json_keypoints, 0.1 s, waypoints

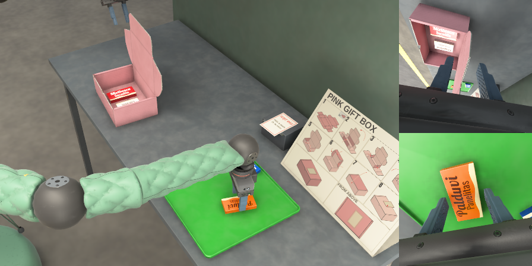R 931 -616 34, 0 0 -100, 24 97 0, 60. L 873 246 248, 1 -50 -86, 100 2 0, 40. Base. Camera 438 -1348 1077, 33 67 -66, 90 -45 -1
{"right": {"points": [930.4, -616.7, 154.4, 920.8, -655.3, 34.3, 940.3, -577.5, 34.5]}, "left": {"points": [872.3, 306.2, 352.1, 903.1, 246.5, 248.4, 843.5, 245.3, 248.5]}, "base": [0.0, 0.0, 0.000]}

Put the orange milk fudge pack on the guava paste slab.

{"right": {"points": [930.4, -616.2, 138.4, 921.2, -653.9, 18.4, 939.9, -579.0, 18.3]}, "left": {"points": [871.6, 306.8, 352.7, 902.3, 247.0, 248.9, 842.7, 245.8, 249.0]}, "base": [-0.1, 0.0, 0.000]}
